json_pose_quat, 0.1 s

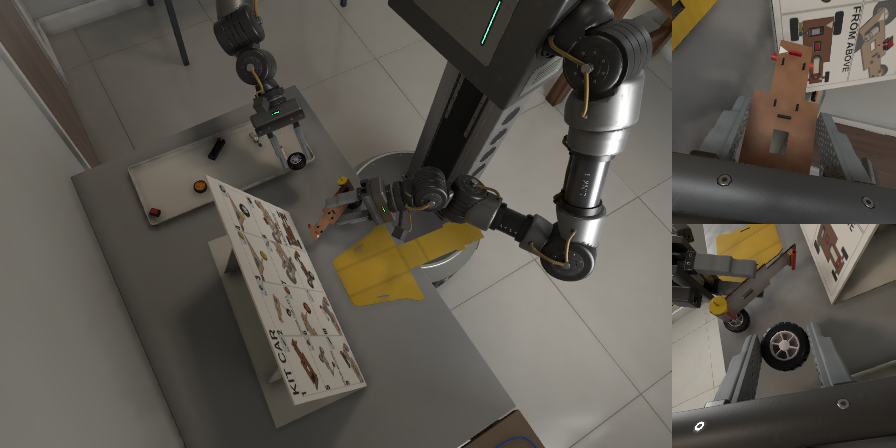R 458 -64 98, 10 80 -60, 93 -29 -23, 42. L 448 77 50, 77 -50 -40, 22 -37 90, 59. Base. Camera 801 436 1032, -31 -31 -90, -79 61 6
{"right": {"position": [0.458, -0.064, 0.098], "rotation": [0.343, -0.749, -0.487, -0.291], "gripper": 0.042}, "left": {"position": [0.448, 0.077, 0.050], "rotation": [0.456, 0.768, 0.329, 0.307], "gripper": 0.059}, "base": [0.000, 0.000, 0.000]}

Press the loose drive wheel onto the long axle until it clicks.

{"right": {"position": [0.420, -0.037, 0.112], "rotation": [0.386, -0.743, -0.458, -0.297], "gripper": 0.036}, "left": {"gripper": 0.057}}
